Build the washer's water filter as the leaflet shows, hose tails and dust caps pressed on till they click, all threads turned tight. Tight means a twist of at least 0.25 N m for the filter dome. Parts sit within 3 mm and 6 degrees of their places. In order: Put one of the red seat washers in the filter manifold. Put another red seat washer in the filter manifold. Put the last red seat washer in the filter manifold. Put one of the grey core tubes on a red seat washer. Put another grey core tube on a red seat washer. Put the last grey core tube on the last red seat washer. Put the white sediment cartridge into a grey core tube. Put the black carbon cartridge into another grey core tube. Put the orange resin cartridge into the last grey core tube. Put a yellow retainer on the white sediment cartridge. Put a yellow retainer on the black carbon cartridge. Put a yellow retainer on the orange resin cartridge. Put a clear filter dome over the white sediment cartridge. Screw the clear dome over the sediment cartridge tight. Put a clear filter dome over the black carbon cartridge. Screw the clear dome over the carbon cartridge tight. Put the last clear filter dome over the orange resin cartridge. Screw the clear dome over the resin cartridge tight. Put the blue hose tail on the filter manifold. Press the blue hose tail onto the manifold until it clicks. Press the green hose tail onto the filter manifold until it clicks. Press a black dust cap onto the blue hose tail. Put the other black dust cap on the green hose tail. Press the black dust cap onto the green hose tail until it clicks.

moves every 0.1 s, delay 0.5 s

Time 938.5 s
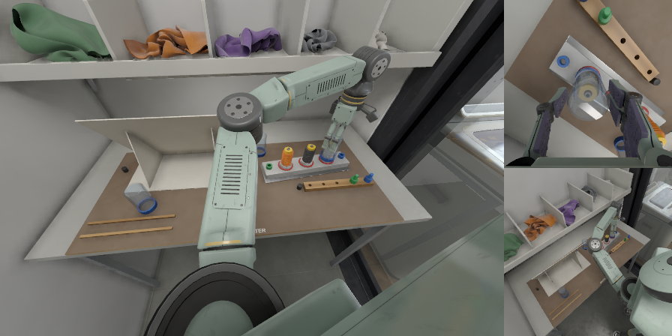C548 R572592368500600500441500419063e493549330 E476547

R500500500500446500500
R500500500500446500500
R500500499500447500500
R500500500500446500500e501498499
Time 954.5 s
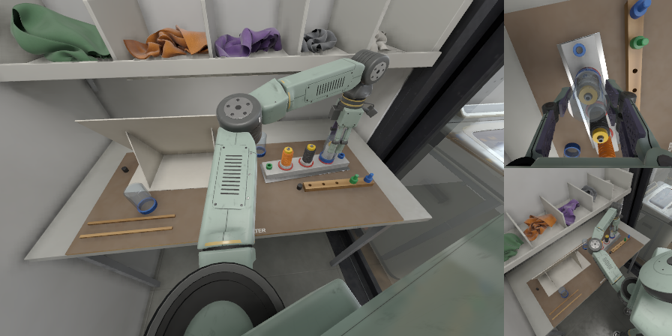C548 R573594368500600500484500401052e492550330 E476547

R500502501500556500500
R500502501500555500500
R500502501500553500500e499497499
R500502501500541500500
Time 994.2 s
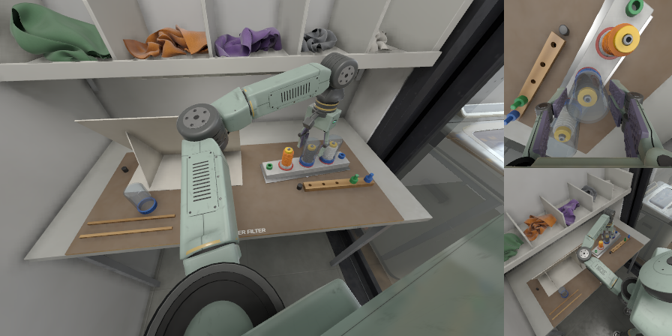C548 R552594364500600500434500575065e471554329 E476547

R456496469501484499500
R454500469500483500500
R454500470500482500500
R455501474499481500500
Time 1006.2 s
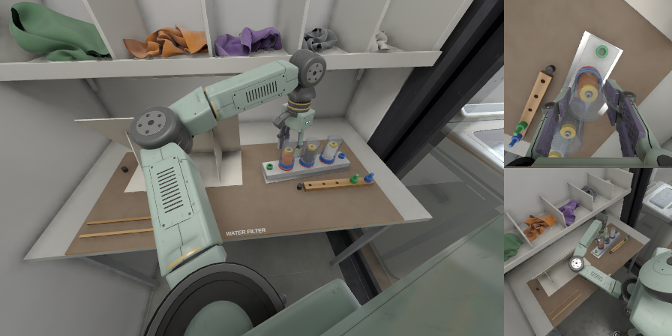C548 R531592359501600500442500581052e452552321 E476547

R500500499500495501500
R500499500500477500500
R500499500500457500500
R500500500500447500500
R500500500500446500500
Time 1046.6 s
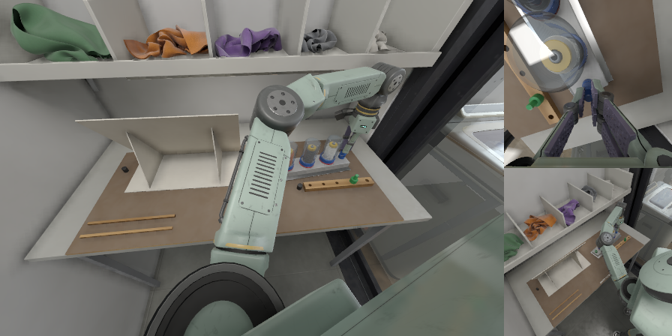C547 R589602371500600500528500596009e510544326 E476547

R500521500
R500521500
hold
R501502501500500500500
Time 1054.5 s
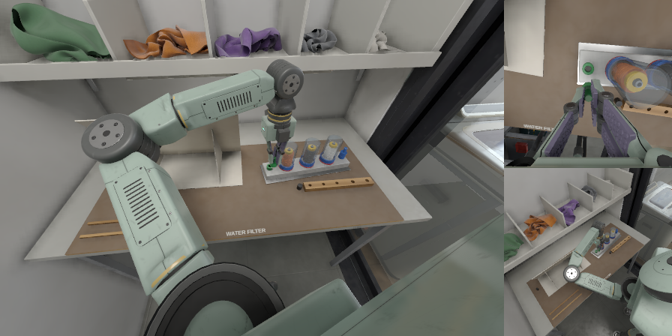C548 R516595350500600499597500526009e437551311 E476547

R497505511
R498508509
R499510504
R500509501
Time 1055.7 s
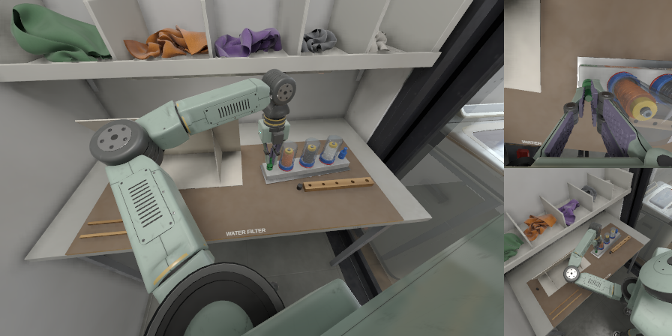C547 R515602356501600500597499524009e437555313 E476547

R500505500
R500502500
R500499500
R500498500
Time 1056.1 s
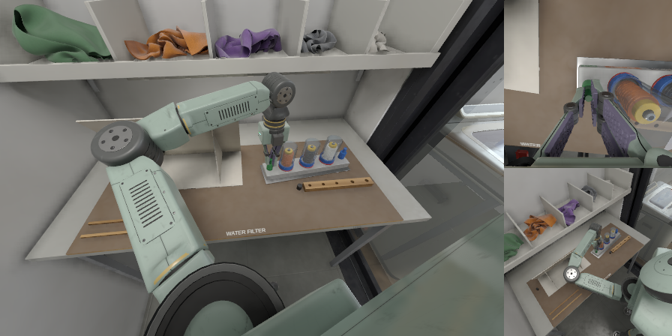C547 R515603356500600500597500524009e437555313 E476547

hold
hold
R500498500500500500513
hold
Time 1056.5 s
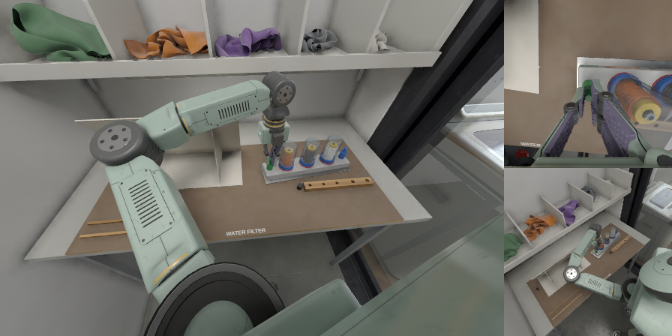C548 R515603356500600500597500524009e437555312 E476547

R500497500
hold
hold
hold
hold
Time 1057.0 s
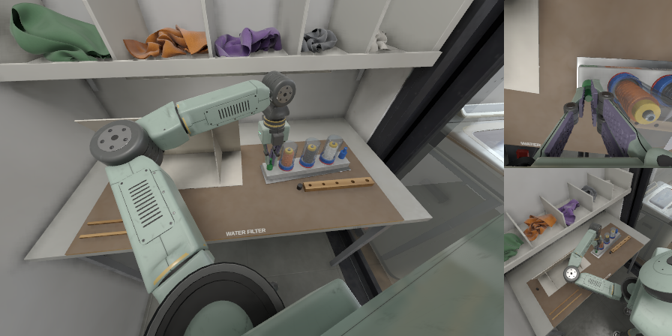C548 R515603356500600500597500524009e437555312 E476547

hold
R500492500
R499483498
R497476488500498501500
R494473476501496501500e491487488
R489477463501493501500
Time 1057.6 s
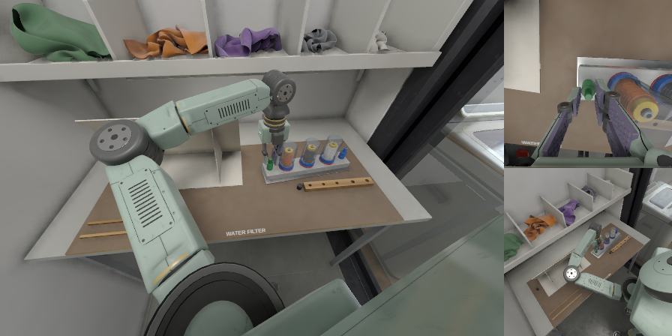C548 R515602356500600500597500524022e437554312 E476547

R485482454501491501510
R479486451500489501500
R474490452499488501500
R465496460498486500500e469501460
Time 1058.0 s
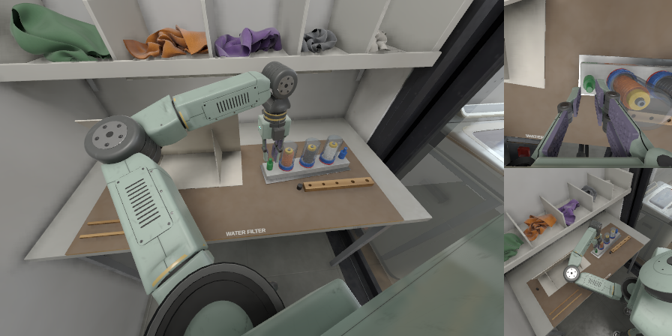C548 R515596354500600500597500525022e437551311 E476547

R456500470497485499500e466511456
R450504483496484498500e468508449
R448507494495485497500e474502446
R446509499495486497500e479504449
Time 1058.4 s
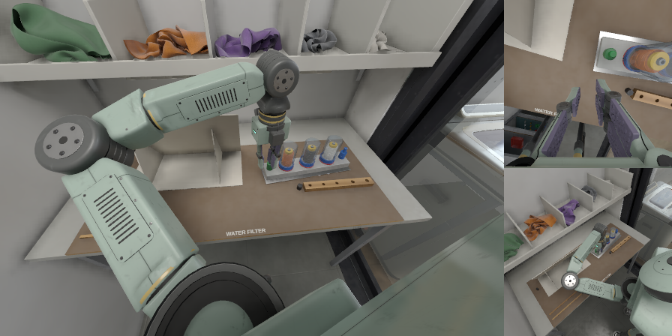C548 R508587336499600502593501537027e428546300 E476547

R444509501496486497500e485500450
R445507501497487498500e488501454
R446505499498487498500
R445506498498487498500e494503461
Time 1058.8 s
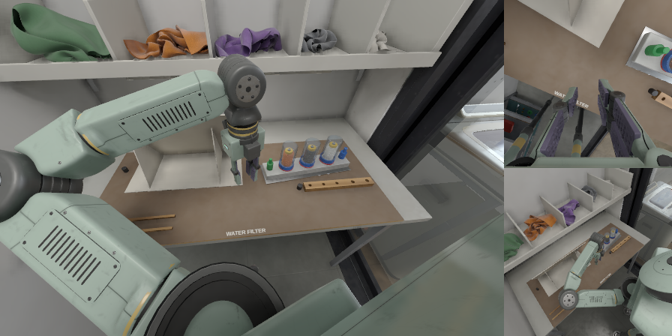C548 R491587323500600499583500556032e414547281 E476547

R445506497498487498500e499495462
R446504498499487499500
R445504499499487499500
R446506499499487498500
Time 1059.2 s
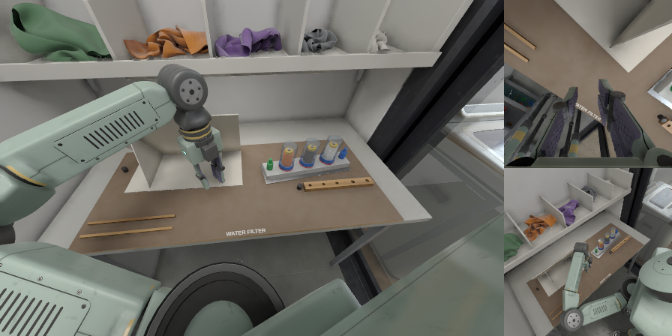C548 R467590323505600494570500572032e406548259 E476547

R446507500499487498500
R445507501499487498500e503492488
R446506501499487499500e503490494
R445505500499487499500e501498497
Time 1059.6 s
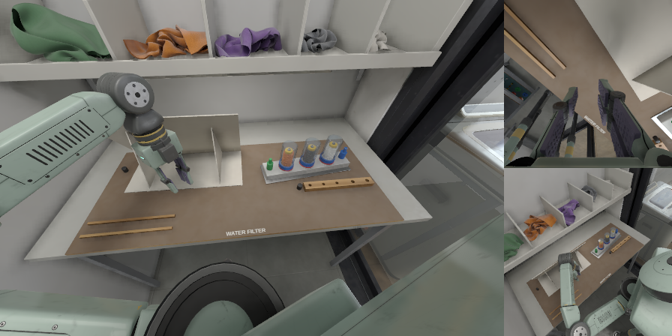C548 R443592322511599493554500584032e405549244 E476547

R445506500499487499500
R446506500500487499500
R446506501500487499500
R447507506500486499500
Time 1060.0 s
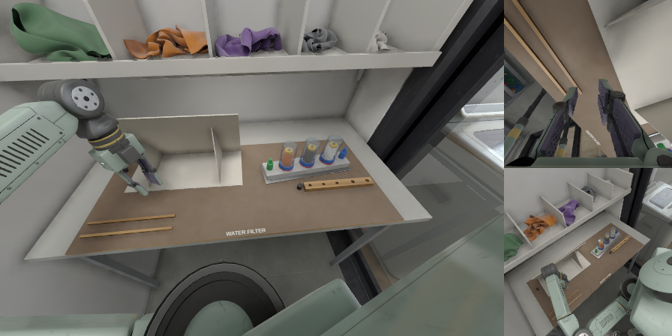C548 R420595322516598494537500593032e405551237 E476547

R450509513500485499500
R460511527500484498500
R472512541500484498500
R486513551501485498500
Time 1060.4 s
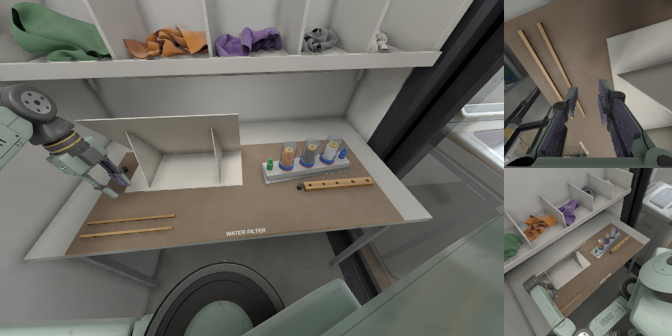C548 R397597321520598496518501598032e404551237 E476547

R496513554501486498500
R500512551501488499500
R502511546501490499500
R502508534501493499500
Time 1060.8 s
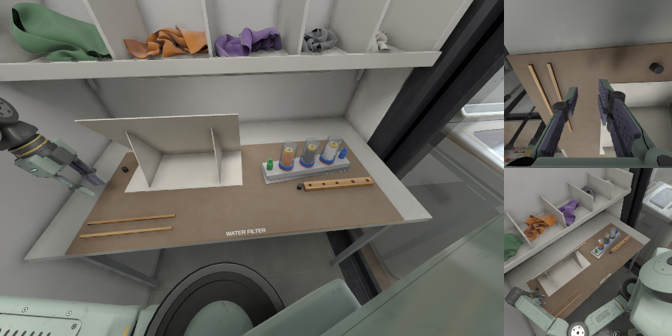C548 R375601327524597500495501600032e403555248 E476547

R501505523501496500500
R501502512
R501501505
hold
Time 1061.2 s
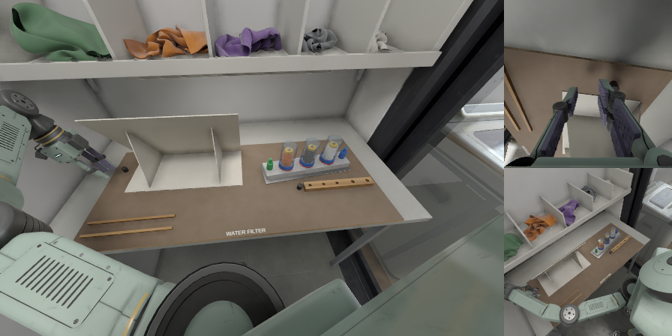C548 R371606347528596506475501597032e407559271 E476547

hold
R501500501500499500500
hold
hold
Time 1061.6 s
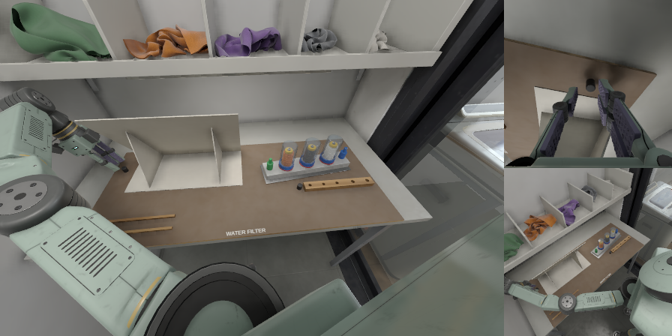C548 R371609357528596509468501595032e411562283 E476547

R502507502
R504514503
R505517503
R504514502500501500477
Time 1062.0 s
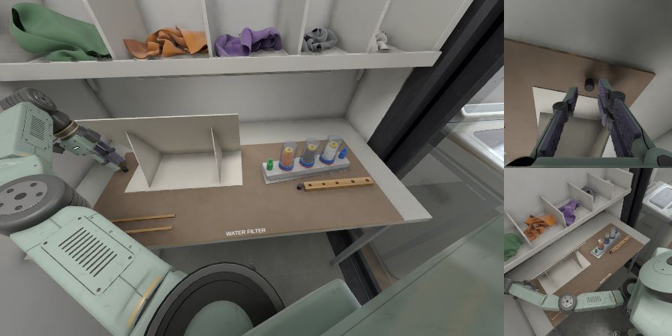C548 R371609358528596509467500595032e411562283 E476547

R502508501
R500503500
R500501500501499500500
hold
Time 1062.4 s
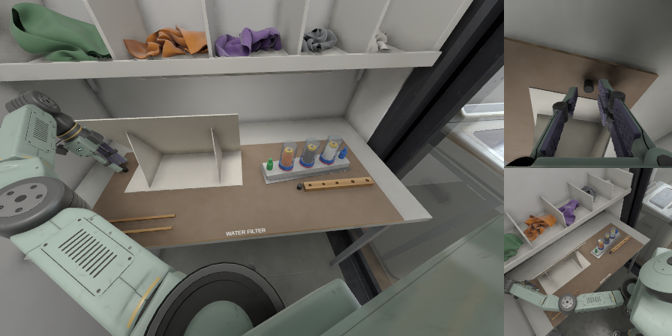C548 R372612359528596509467500595032e410563282 E476547

hold
hold
hold
hold
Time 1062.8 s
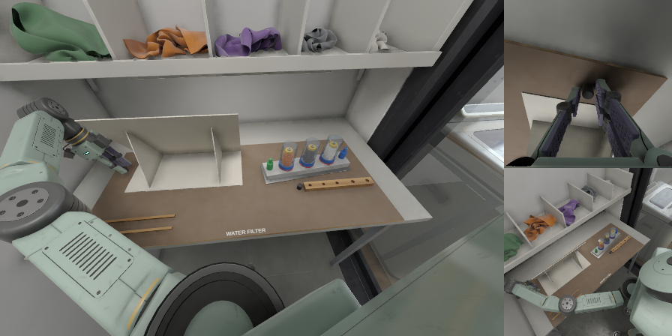C548 R373616359528596509468500595020e410565281 E476547

R500492497500502500500
R498484492499504500500
R496481480499510501500
R496483469500516501500
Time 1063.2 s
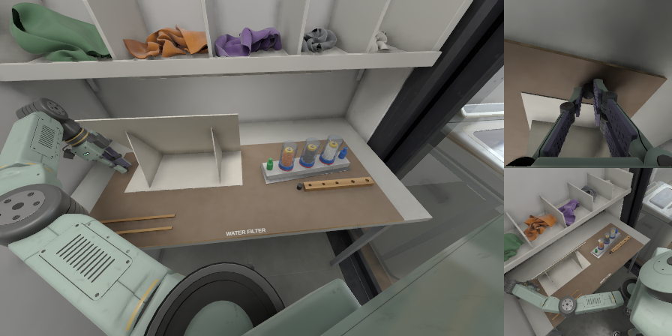C548 R373616359528596510467500595017e409565280 E476547

R496486464500518500500
R498489463499519500500
R501491465499519501500
R503492466500519501500
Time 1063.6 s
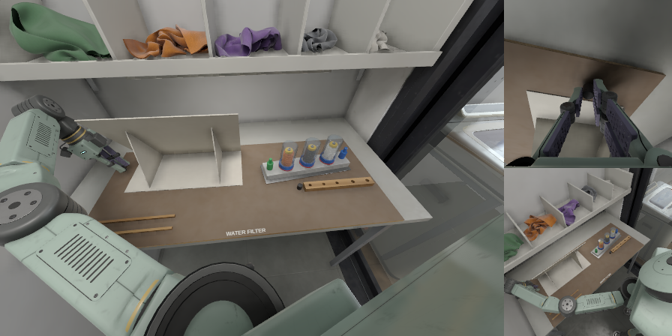C548 R373613357528596509470500595016e409563280 E476547

R506492467500519500500
R510493468500520500500e498486469
R515493471500519500500e499484471
R520494473500519500500
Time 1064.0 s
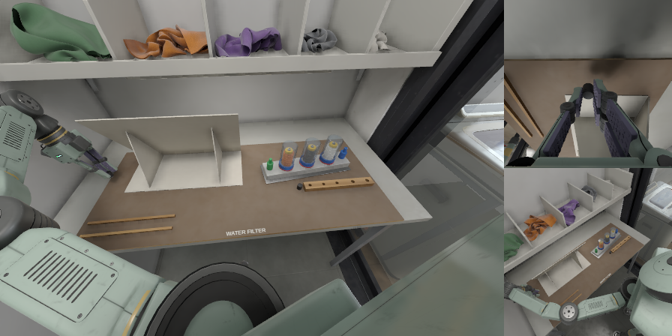C548 R371606343528596501495500600016e406559269 E476547

R527495476500519500500
R534494479500519499500
R541494482500519499500
R546494486499519499500
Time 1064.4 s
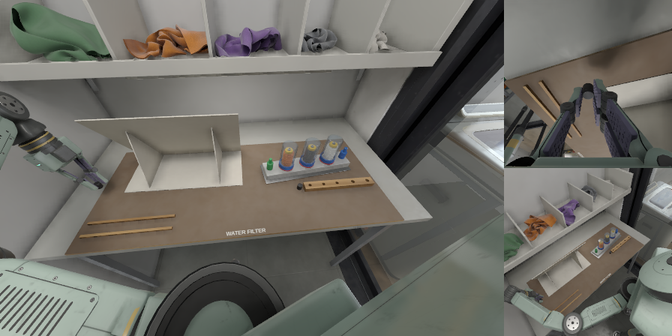C548 R374603329525597494524500597016e404555255 E476547

R551495489499519498500
R555495492499519498500
R555496494500518498500
R555496496500518499500
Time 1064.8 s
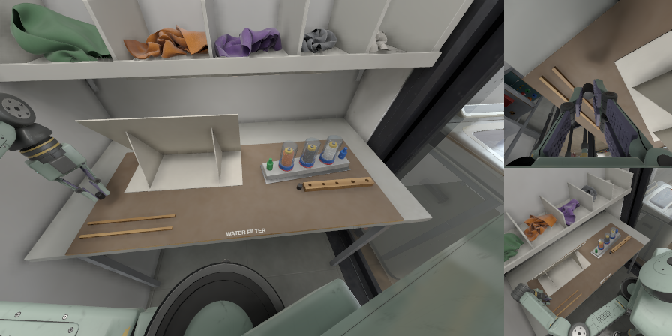C548 R385601318522597487551500586016e404551242 E476547

R554496498499519499500
R553496500499519499500
R548496500500519499500
R545496500500519499500
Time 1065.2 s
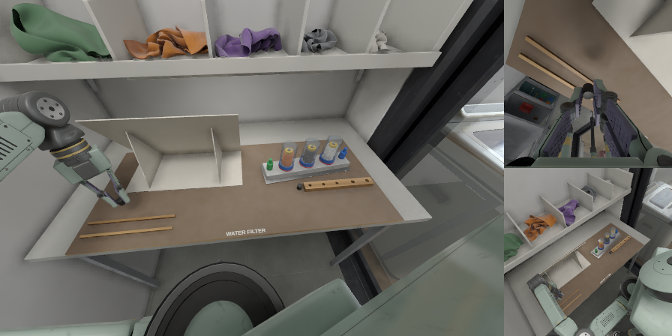C548 R407599312518596481573500568016e405548235 E476547

R543496501500519499500
R540496502499519499500
R537497502499518499500
R537497502500519499500
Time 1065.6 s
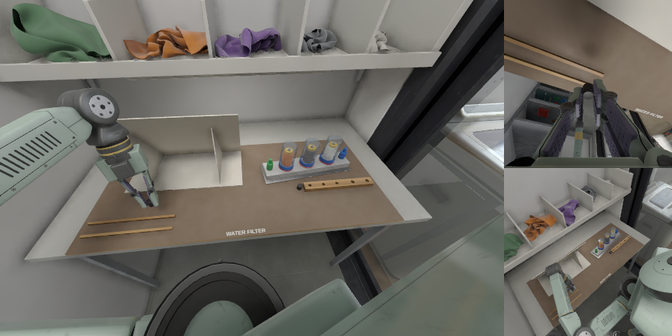C548 R430597311512596476589500545016e406546237 E476547

R537497504500519500500
R536497505500519500500
R537497506500519500500
R537497508500518499500
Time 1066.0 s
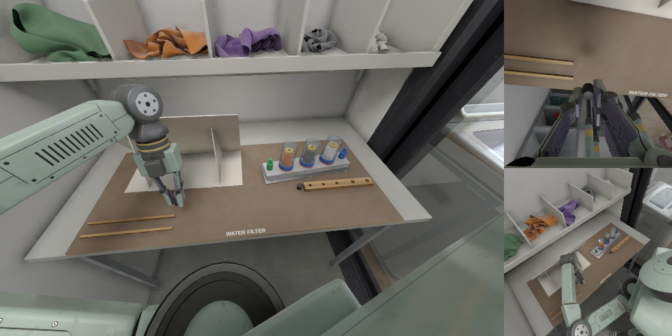C548 R448595311505596473598500517016e407544246 E476547

R540497510500519499500
R538498510500518500500
R524499506500511500500
R508499502
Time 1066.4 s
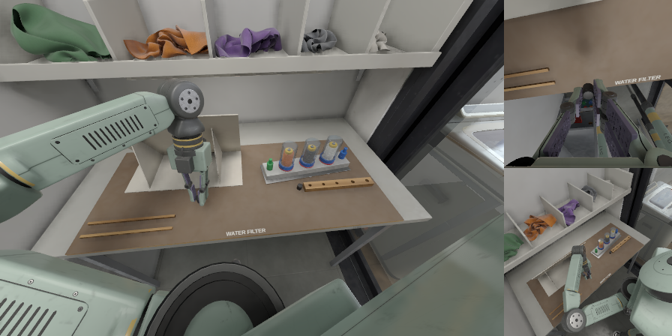C548 R464594312497596472599500488016e409542259 E476547

hold
R499500500
R503500502500502500500
R518499506500508500500
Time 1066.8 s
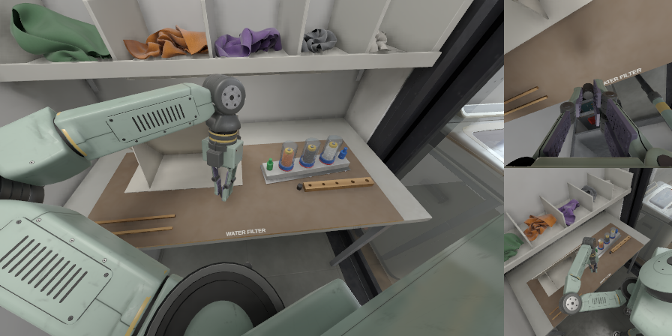C548 R480593316489596474592500462016e416539276 E476547

R534498511500515500500
R543498514500519501500
R545499515500520500500
R544499515500519500500
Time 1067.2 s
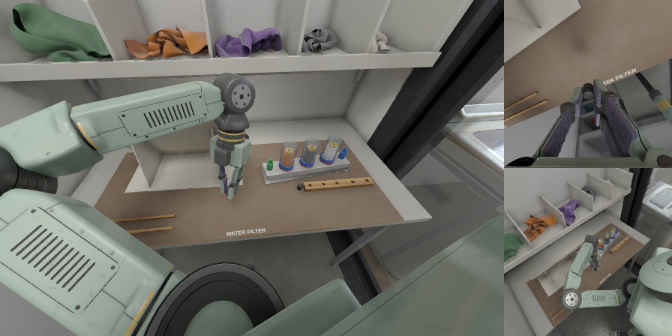C548 R482593316489596474591500459016e417539279 E476547

R544498515500519500500
R544498515500519499500
R542499515500519499500
R541500514501519499500
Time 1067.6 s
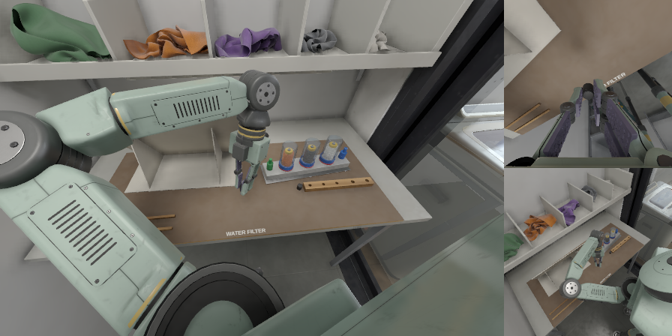C548 R495592320483596476582500442016e425537292 E476547

R541500513501519500500
R540500512500520500500
R539500512500519499500
R538499512501519499500
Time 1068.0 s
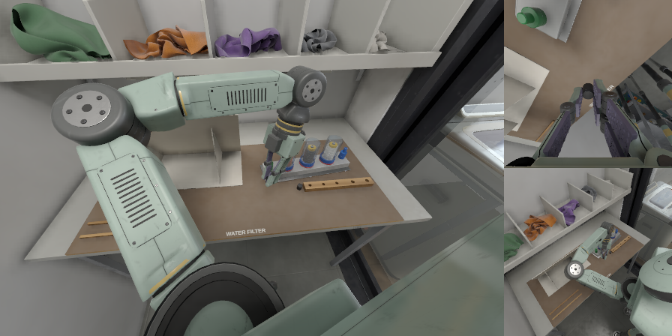C548 R514591327477595482562500421016e442536308 E476547

R538499512501519500500
R540499513500519500500
R541499515500520499500
R542498516501520499500
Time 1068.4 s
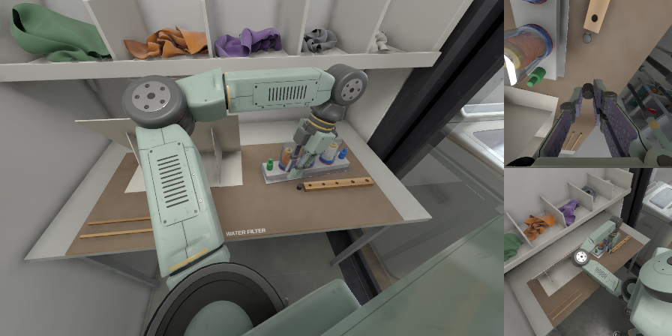C548 R531591332472595489537500407016e460537319 E476547

R543497517501519499500
R546496519501519499500
R546496521501519499500
R545496523501519499500
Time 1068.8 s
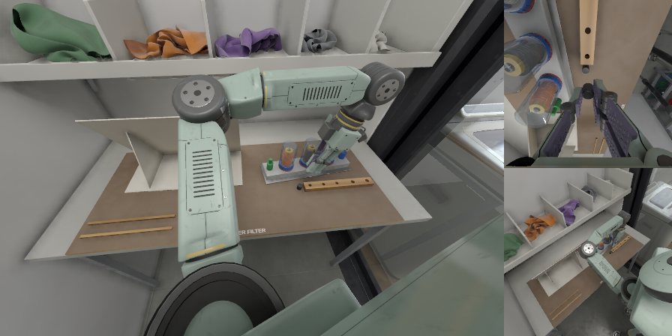C548 R548591338470595497509499400016e478539325 E476547

R543497525501519499500
R539498526501520499500
R531500527501520499500
R522503528502519499500
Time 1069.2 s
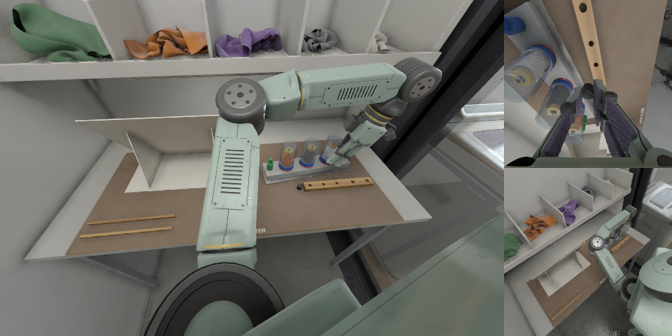C548 R567590345471596505480499402016e496541327 E476547

R512506530501519500500
R500509528501518500500
R490511525501516500500
R487509518501511500500
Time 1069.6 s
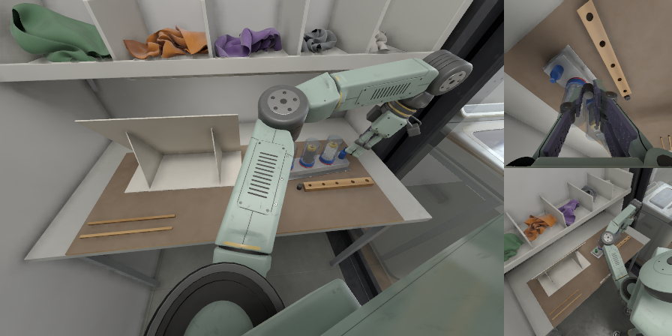C548 R586588355474596513453499412016e515544324 E476547

R488506511500507500500
R493503505
hold
hold
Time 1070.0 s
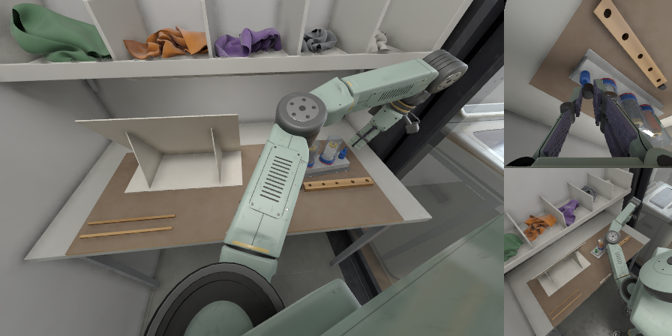C548 R592591367479596520430499428016e521546323 E476547

R500500501
hold
hold
R504502496
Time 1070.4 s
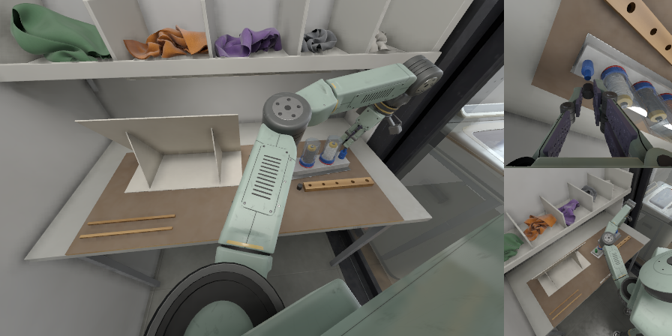C548 R587594372481595523422500437016e515547326 E476547

R507504492
R506506493
R502507497
R501508499
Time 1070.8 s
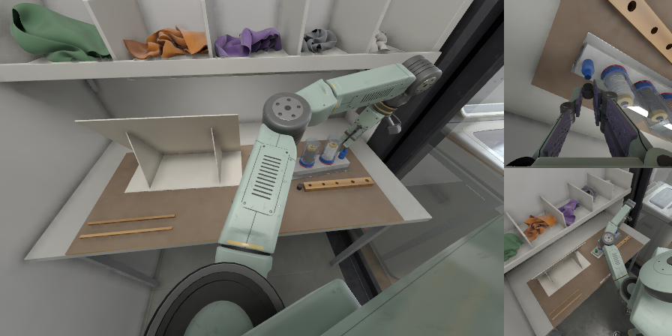C548 R587594373481595523422500437016e516547326 E476547

R500507500
hold
hold
hold
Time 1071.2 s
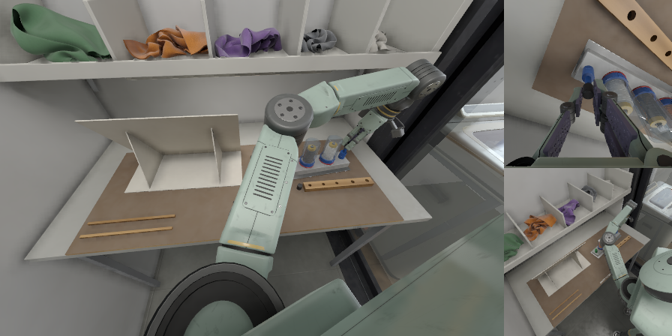C548 R589595370481595523422500437016e517548326 E476547

R500504500
R500507501
R500509501
R500509501
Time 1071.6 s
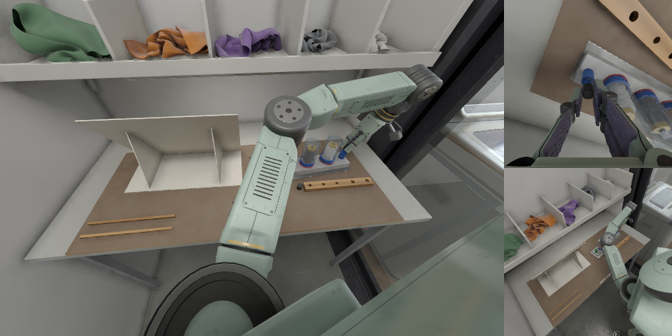C548 R589598370481595523422500437016e516549326 E476547

R499511501
R499513501
R499514501499500500500
hold
hold
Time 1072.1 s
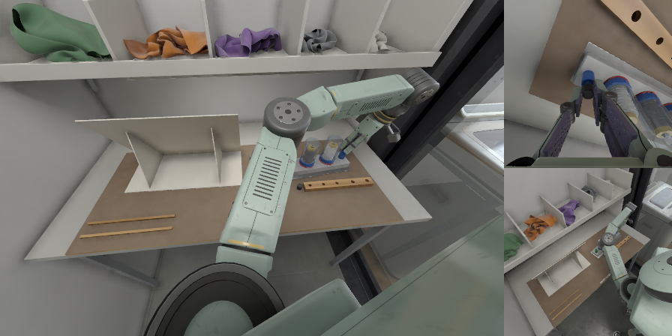C548 R589600371481595523422500437016e516550326 E476547

R499509501
R500505501
R500501500
R500498500
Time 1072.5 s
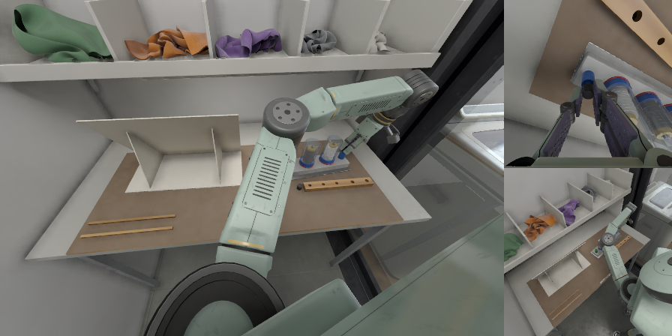C547 R589600371481595524422501437016e516550327 E476547

hold
R500497499
hold
hold
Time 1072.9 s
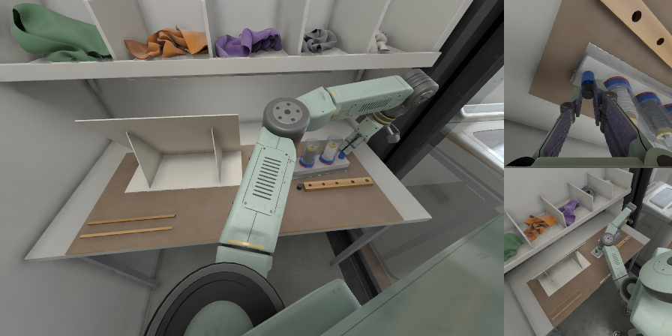C547 R589600371481596523422500437016e516550327 E476547

R500497499500500500514
hold
hold
hold
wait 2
